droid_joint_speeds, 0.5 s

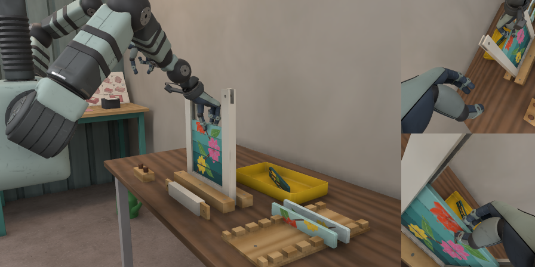R joints 142 -5 44 92 43 -13 6, 556 5 215, 2 -1 -100, 100 1 2, 6, tips 13 28 105, 20 47 106, 5 47 106, -8 36 48. L joints 167 49 51 101 72 -33 -58, 446 271 385, -1 0 -100, -94 34 1, 30, tips 13 -18 104, 20 -61 105, 5 -61 105, -8 -34 55. Torso joints 597. Base. Camera 20 -910 422, 47 86 -21, 87 -49 -3

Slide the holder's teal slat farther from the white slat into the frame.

[0.01, 0.00, 0.00, 0.00, 0.00, -0.01, -0.01, 0.88, -0.003, -0.021, 0.005, 0.002, 0.013, 0.003, 0.001, 0.010, 0.003, 0.000, 0.000, 0.000, 0.00, 0.00, 0.00, 0.00, 0.00, 0.00, 0.00, 0.63, 0.000, 0.000, 0.000, 0.000, 0.000, 0.000, 0.000, 0.000, 0.000, 0.000, 0.000, 0.000, 0.000, 0.000, 0.000, 0.000]
